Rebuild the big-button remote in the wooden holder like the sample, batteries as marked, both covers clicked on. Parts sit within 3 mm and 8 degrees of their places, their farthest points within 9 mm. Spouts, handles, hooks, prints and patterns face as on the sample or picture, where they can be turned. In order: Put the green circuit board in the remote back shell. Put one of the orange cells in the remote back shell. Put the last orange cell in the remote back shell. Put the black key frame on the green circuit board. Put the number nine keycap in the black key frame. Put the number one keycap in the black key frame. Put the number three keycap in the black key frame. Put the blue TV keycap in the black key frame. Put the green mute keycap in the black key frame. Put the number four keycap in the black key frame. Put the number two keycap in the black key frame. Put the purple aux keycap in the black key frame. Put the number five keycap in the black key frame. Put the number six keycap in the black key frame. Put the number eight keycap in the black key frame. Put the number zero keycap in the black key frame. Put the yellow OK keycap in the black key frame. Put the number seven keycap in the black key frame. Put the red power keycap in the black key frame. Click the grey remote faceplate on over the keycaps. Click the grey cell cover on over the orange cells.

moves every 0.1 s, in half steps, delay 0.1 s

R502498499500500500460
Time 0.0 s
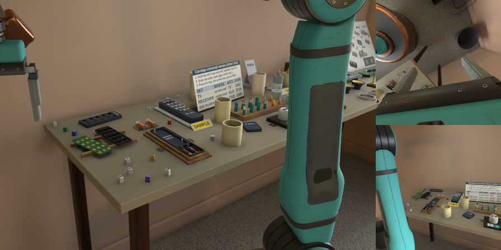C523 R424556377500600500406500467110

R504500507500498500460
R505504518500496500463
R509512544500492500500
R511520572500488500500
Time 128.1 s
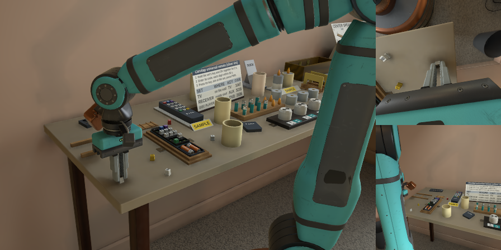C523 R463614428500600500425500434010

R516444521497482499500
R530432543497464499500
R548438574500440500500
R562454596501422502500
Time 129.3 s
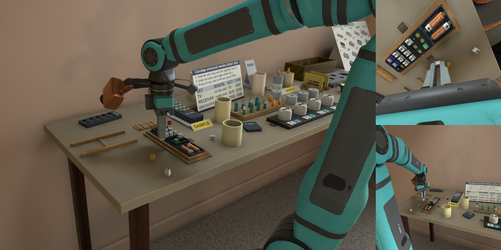C523 R489603470500600499535499407010

R550522577502436499500
R533526550502460499500
R517520522502480499500
hold
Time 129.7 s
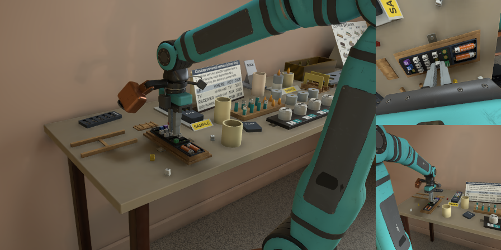C523 R495606480500600499560500420010

hold
R502500499
hold
hold
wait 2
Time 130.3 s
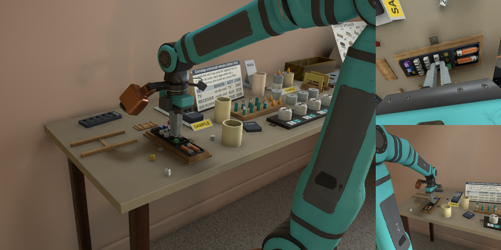C523 R496607481500600500562500421010

R500500500
R500502500
R499506498
R499508498
R501508497
R502508499
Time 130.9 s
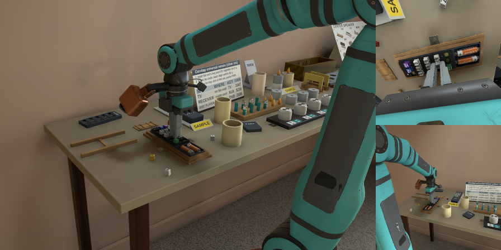C523 R495608481500600500562500421010

R502506499
R502504499500500500505
hold
hold
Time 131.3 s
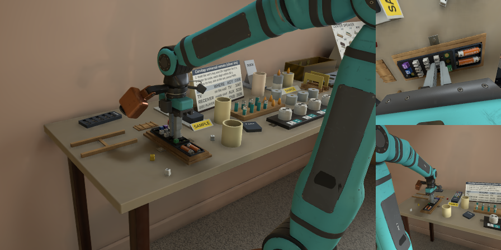C523 R495610481501600500562499421015

hold
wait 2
R501484497500502500500
R501470490500508500500
R497464459500530500500
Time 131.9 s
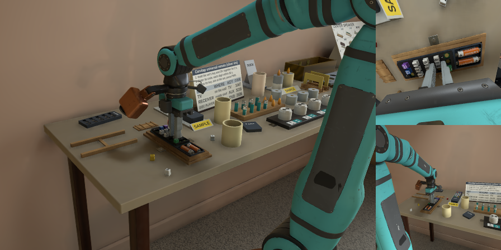C523 R495608481501600500561499421015

R494466425500558500509
R489476391500582500500
R487486373500596500500
R486494364500604500500
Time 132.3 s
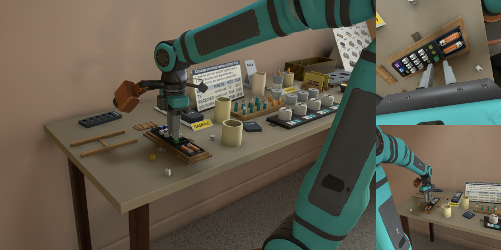C523 R494604469501600500535499406024

R485500362501606502500
R488510367501602502500
R488520379501592502500
R492530410498568501500
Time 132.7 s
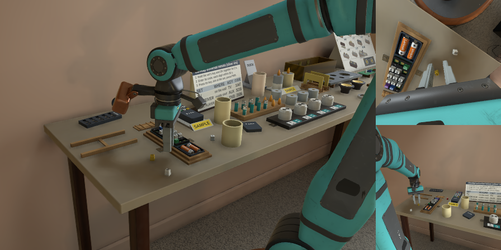C523 R491605446500600500473501404024

R494534442498544501500
R498526471498522501500
hold
hold
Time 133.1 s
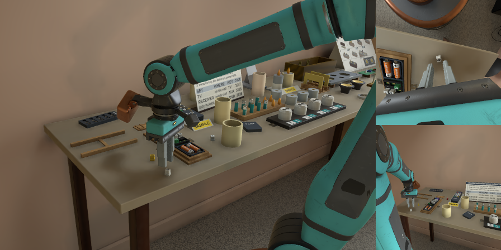C523 R491610439500600500454500411024

R501500497
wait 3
R506508494500504500500
R509516492500506500500
R509524492
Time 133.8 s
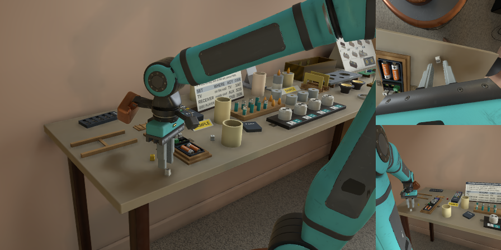C523 R491611438500600500453500412024

R506526494
hold
R501510497
R502502499
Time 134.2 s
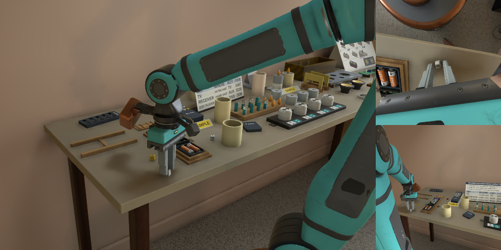C523 R492614438500600499452500412024

R502500499500500500484
hold
hold
hold
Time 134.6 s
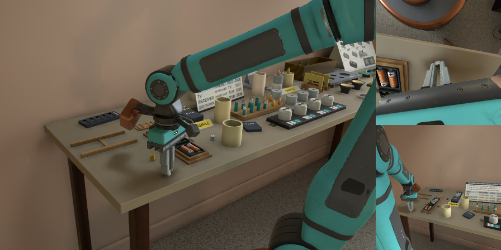C523 R492615438500600499452499412010

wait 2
R502486499
R506472501500502500500
R516450511500518500500
R532436524500538500500
R554442543500564500500
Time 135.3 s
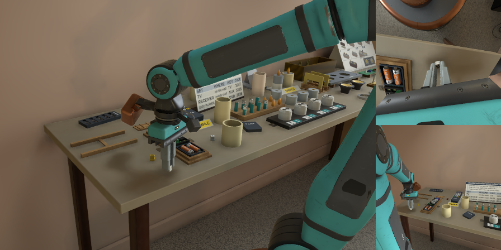C523 R493610439500600499448499414010

R571458559500584500500
R581478569502598499500
R578490573502604499500
R566496576501608497500
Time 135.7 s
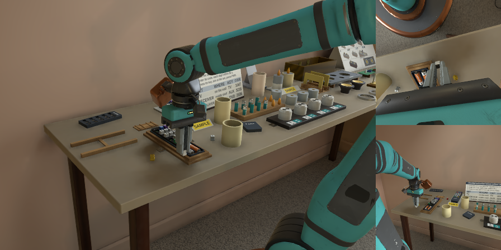C523 R503604448499600499416499445010

R547498577501612497500
R522500579501614497500
R499500577501614497500
R476500577502614499500
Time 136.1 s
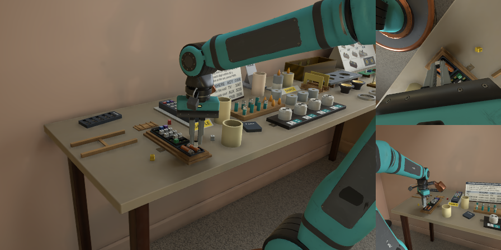C523 R510604461499600499401499511010

R458502575502612499500
R450506570501606497500
R449510561501594497500
R463516546501570497500
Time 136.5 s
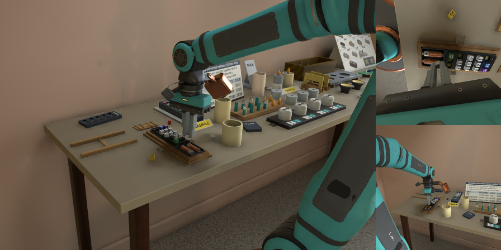C523 R503604473499600499424500565010

R475518528502544499500
R489516512
hold
hold
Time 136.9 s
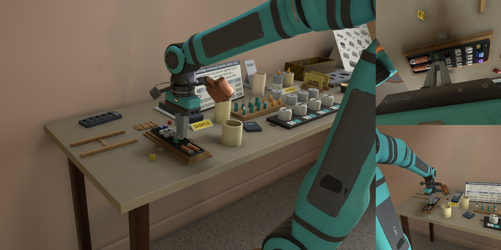C523 R500607477500600500438500579010

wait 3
R501500497
R501504497500502500500
R501506497
R502508499
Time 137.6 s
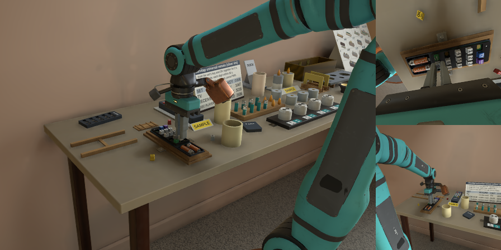C523 R500608477500600500439500579010

R502508499
R502508499
hold
R500502500500500500505
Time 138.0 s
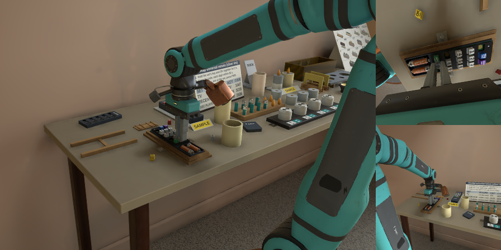C523 R500609477500600500439500579010

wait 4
R501498497
hold
hold
hold
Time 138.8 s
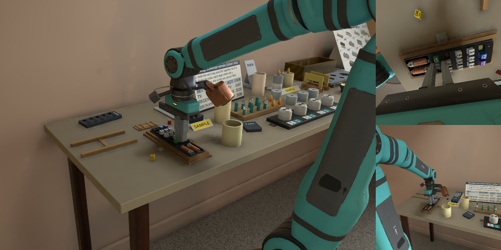C523 R500610477500600500439500579015

R502486499
R498476494501502502500
R480468477501520502500
R458470453500540500500
R436478430500562500500
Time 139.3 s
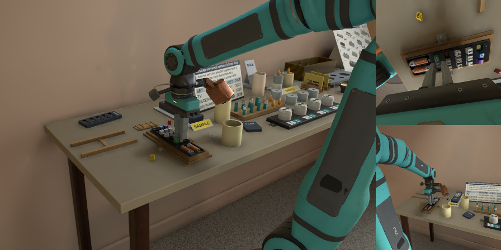C523 R499606475499600500442500582015

R422490417500574500508
R419504415500576500500
R426518422498568501500
R446526442498550501500
